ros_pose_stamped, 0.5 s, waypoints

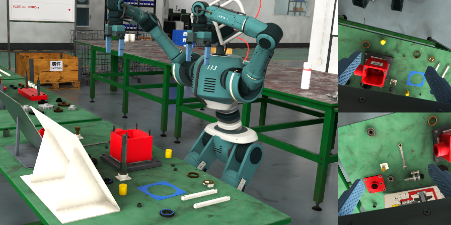R 494 -194 424, 0 0 -100, 0 100 0, 110. L 305 178 428, 0 0 -100, 0 100 0, 110. Base. Camera 1506 1699 654, -56 -80 -23, -82 56 6
right_pose: {position: {x: 0.4938, y: -0.1936, z: 0.4235}, orientation: {x: 0.000, y: -1.000, z: -0.001, w: 0.001}}
right_gripper: {position: 0.1100}
left_pose: {position: {x: 0.3051, y: 0.1781, z: 0.4278}, orientation: {x: 0.000, y: -1.000, z: 0.000, w: 0.001}}
left_gripper: {position: 0.1100}
base: {forward: 0.0000, left: 0.0000, turn_left: 0.000}

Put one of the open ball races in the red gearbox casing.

right_pose: {position: {x: 0.4926, y: -0.1932, z: 0.4243}, orientation: {x: 0.000, y: -1.000, z: -0.001, w: 0.000}}
left_pose: {position: {x: 0.3039, y: 0.1785, z: 0.4282}, orientation: {x: 0.000, y: -1.000, z: 0.000, w: 0.000}}
base: {forward: 0.0658, left: -0.0367, turn_left: 0.002}
